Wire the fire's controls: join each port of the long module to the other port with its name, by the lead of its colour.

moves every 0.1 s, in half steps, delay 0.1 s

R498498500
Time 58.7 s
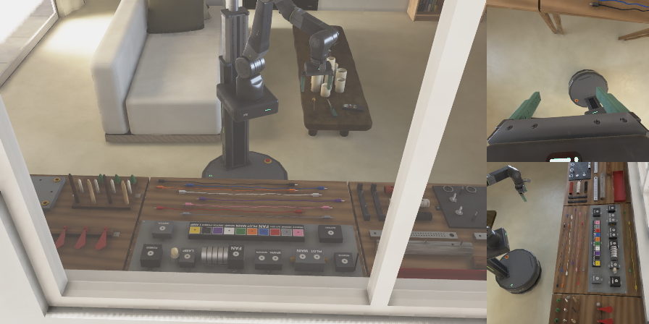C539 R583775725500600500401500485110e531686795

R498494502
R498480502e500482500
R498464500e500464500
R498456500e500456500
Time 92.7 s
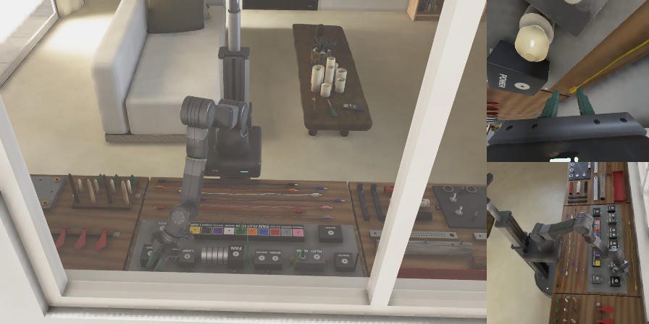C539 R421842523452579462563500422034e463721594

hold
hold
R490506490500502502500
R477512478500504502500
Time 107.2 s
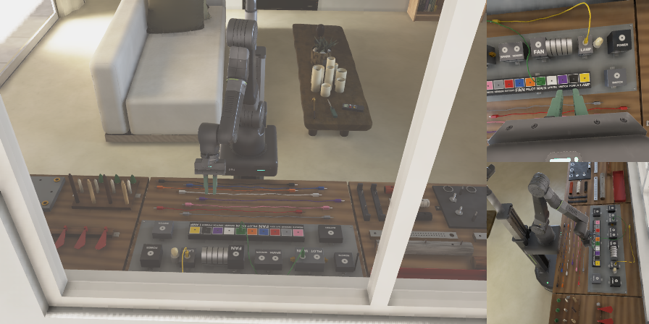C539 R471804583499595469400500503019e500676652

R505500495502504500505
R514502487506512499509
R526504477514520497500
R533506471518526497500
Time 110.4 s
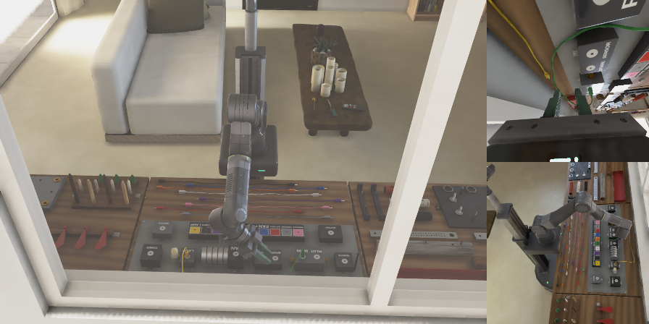C539 R526829524569571487519500598028e501718595

R515542473492530481500
R512546475493526483500
R508540480494518489500
R505530485497512494500
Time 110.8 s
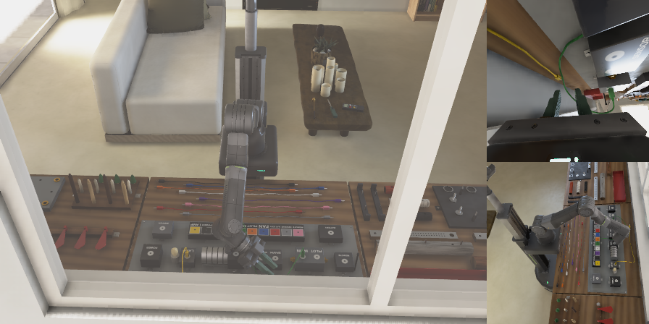C539 R529838518573560468540500592028e498726590

R501514494
hold
hold
hold
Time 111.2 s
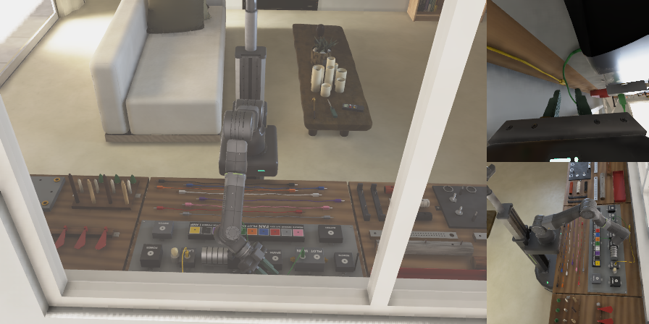C539 R530842515573558464545500589028e498729588

R513506493
R527512483
R540518474500498498500
R545520469
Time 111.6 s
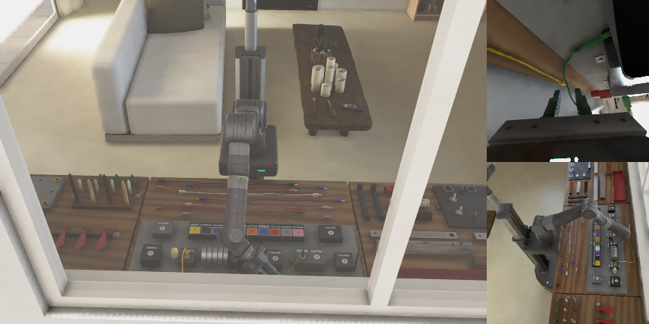C539 R534844513573558464545500590028e499731587

R545524469498498500500
R543522471
R532524476
R521522482500500500500
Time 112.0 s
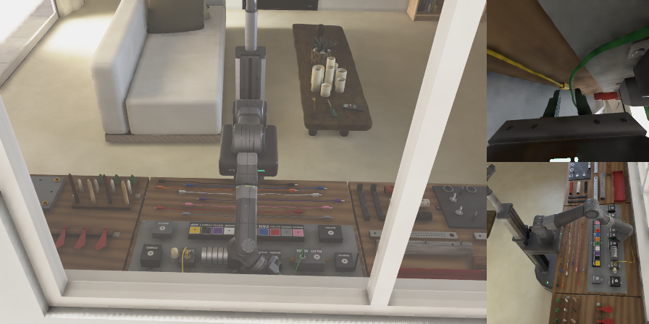C539 R543850506574557465543500590028e505739583

R511516492
R504508497
R500502500
hold
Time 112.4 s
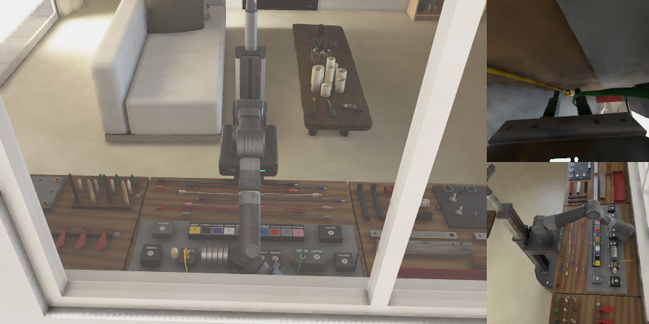C539 R545853504574557465543500590028e507744581

R500502502500500500473
hold
hold
hold
hold
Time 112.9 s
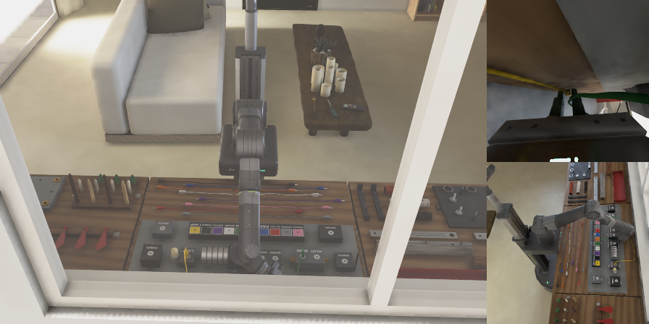C539 R545853504574557464543500590006e507744581

hold
hold
hold
R500502502500500502524
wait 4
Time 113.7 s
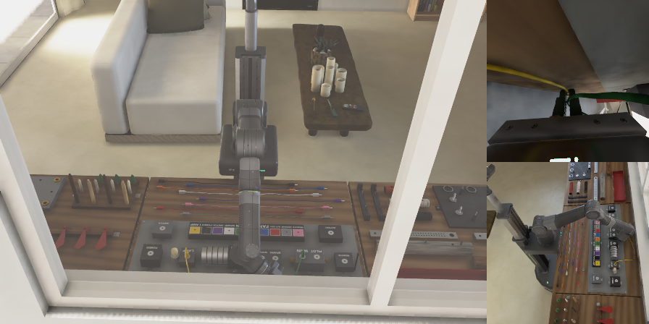C539 R545853503574557464543500590017e507744581

hold
R503498507
R503494507
R501486508
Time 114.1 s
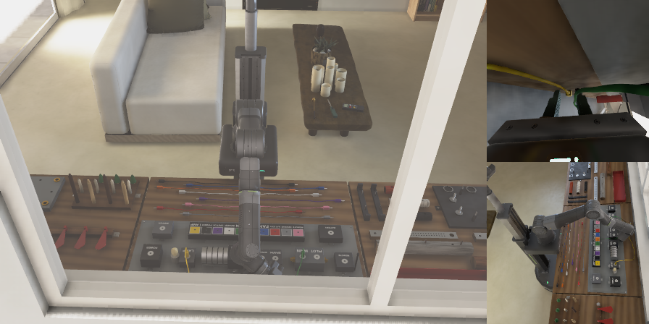C539 R545853504574557464543500590028e507743581

R500478510
R500478510
R500484508
R499490506
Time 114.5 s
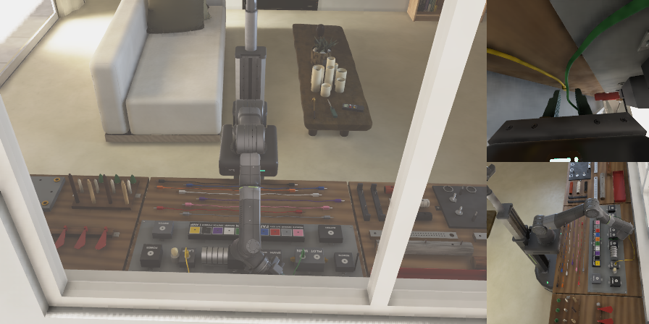C539 R545849505574557464543500590028e508740583

R500494502
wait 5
R498498502
hold
R498498502
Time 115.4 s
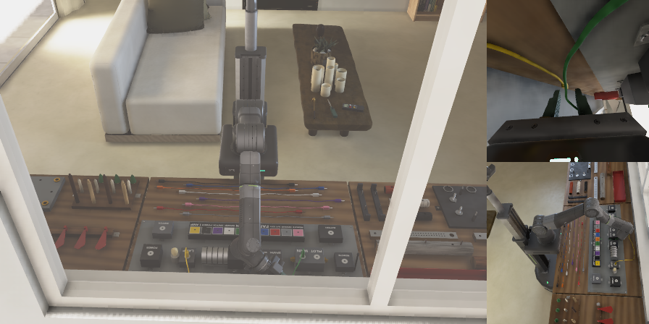C539 R545848506574557464543500590028e508739583

hold
hold
R491494508
R482488514500502500500
R468482524500506498500
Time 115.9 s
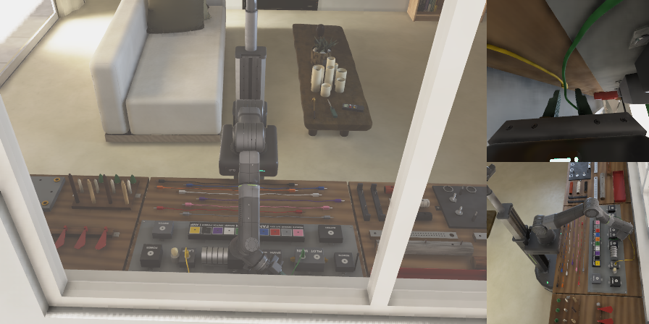C539 R544848506574557464543500590028e507738583

R455478533500508498500
R448478538500508500500
R448482538
R463488529500504500500
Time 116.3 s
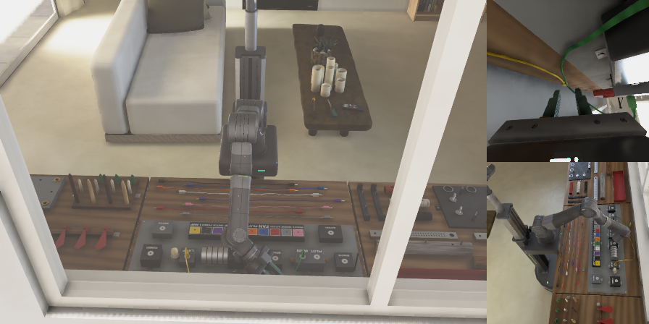C539 R534844513572557460548500588028e501731587

R477494519
R490498510
hold
hold
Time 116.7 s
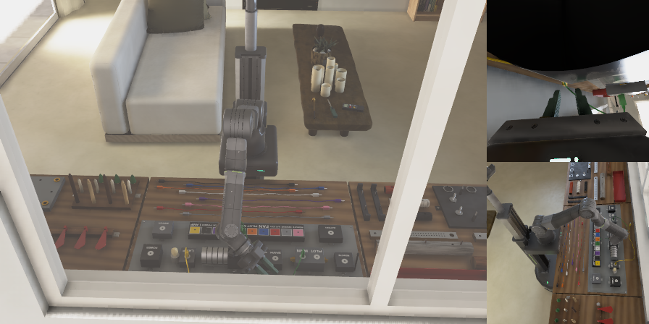C539 R529843517571557459550500587028e497728589

hold
R513502493
R525508483500500500497
R538512476
R545514471
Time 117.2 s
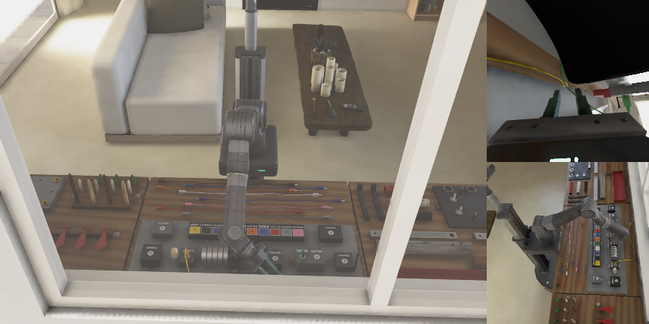C539 R533844514571557459549500587028e499729588

R549516468500502500500
R549516468
R547516469
R543516471
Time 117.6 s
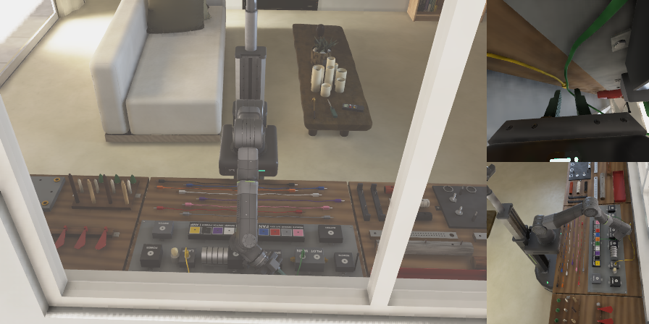C539 R544848507571557459550500587025e506735585

R530520478500502500497
R517520483
R508518488
R502512491498502500477
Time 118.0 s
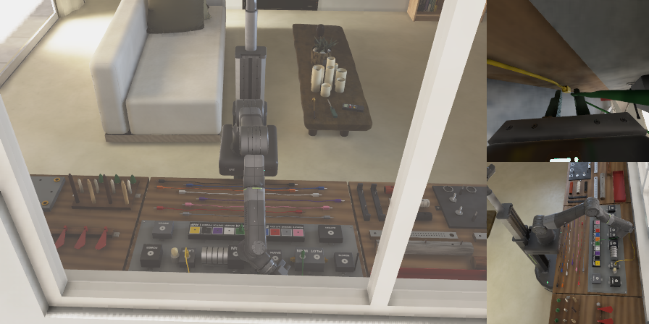C539 R550852503572557460550499587023e511741582

hold
hold
hold
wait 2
R497492494501504506500
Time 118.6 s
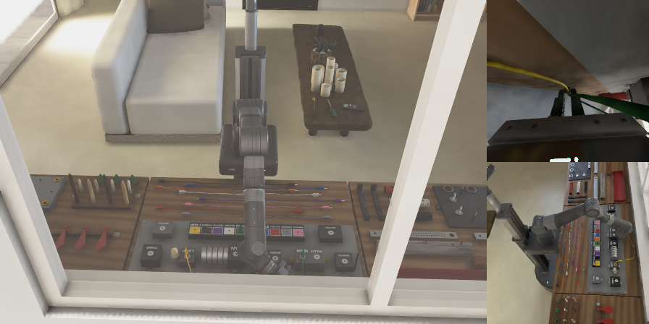C539 R550852504573556460549499587011e511743582

R496472503501506508500
R493444518505506513500
R488420533510502520500
R480408546515500526500
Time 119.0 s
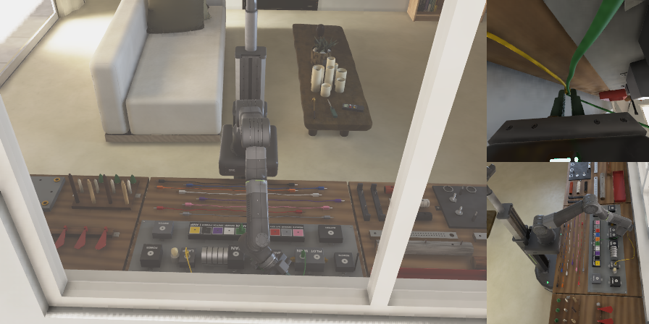C539 R549844506567563460551500586011e512734585

R470408555517500527500
R458414559518500529500
R446420561518500531500
R437430565518500531500
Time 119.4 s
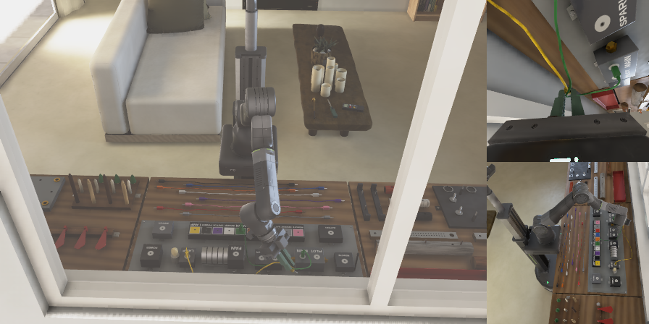C539 R541825517553579469551500586011e516713598

R428438569518500531500
R420448570520500533500
R414458571520500533500
R408468571520502533500
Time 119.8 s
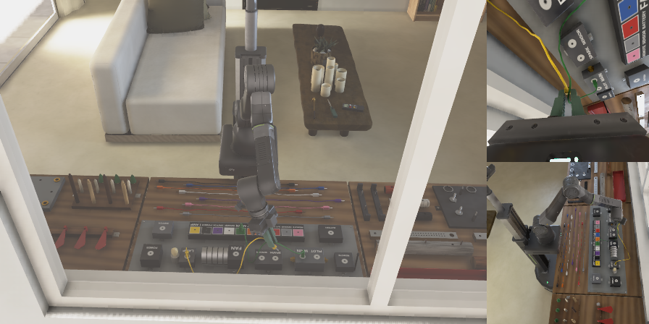C539 R526813531532593481551500586011e515699612

R404472571520502533500
R397478568521500535500
R384478567519500535500
R373478569519502537500
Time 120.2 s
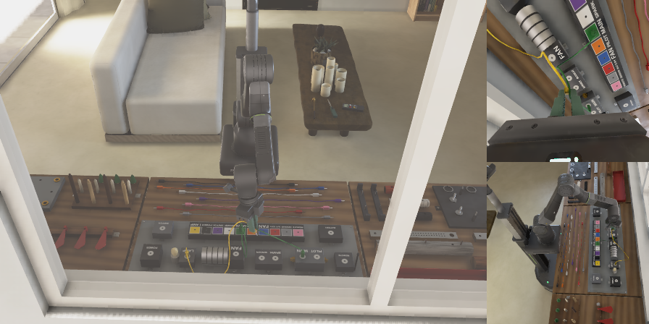C539 R509810545511599495551499586011e513693619

R361478573520502541500
R496496503498500498500 B500500500
hold
hold
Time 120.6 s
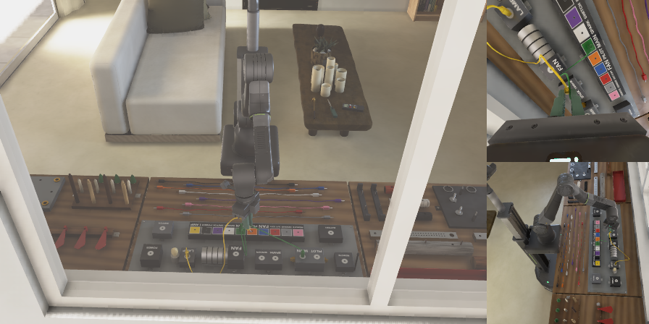C539 R507812548508600498551498586011e512692620

hold
hold
hold
R479488506
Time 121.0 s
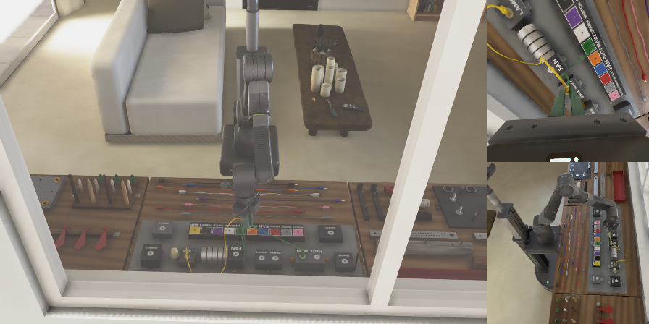C539 R506812548508600498551498586011e512692620

hold
R481488506
R483488505
R483490505
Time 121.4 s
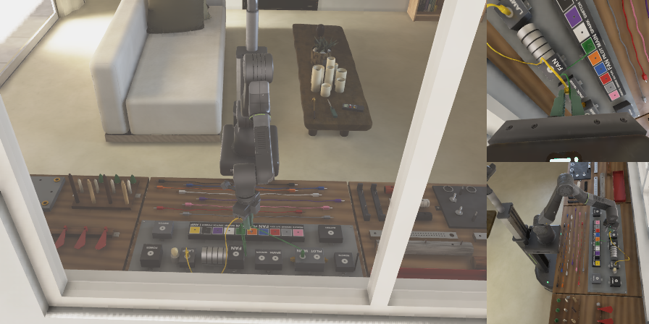C539 R507812548507600498551498586011e513692619

R483490505
R485492505
hold
R487492505
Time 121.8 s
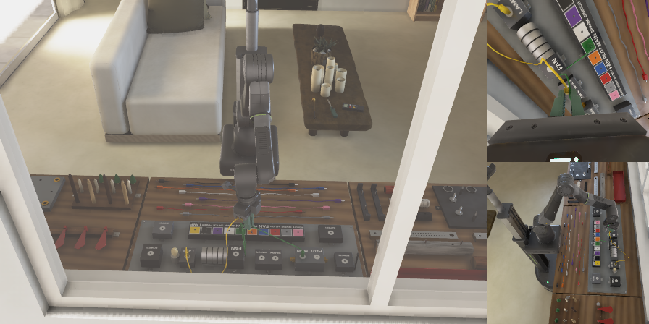C539 R507812548507600498551498586011e513692619

hold
hold
R483490505
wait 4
R484492503
R491492496498500500500
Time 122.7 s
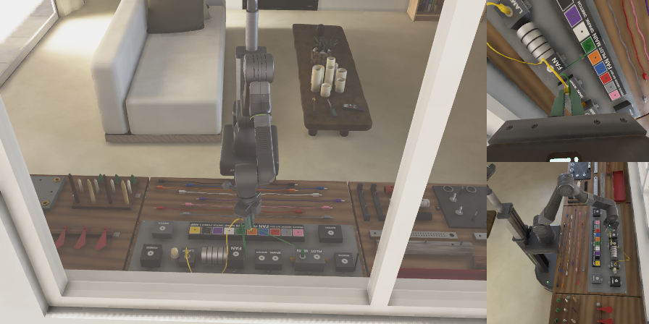C539 R508812548507600498551498586011e514692619

R500494488495500497500
R513500473490500490500
R527506458486500482500
R533514449483500475500
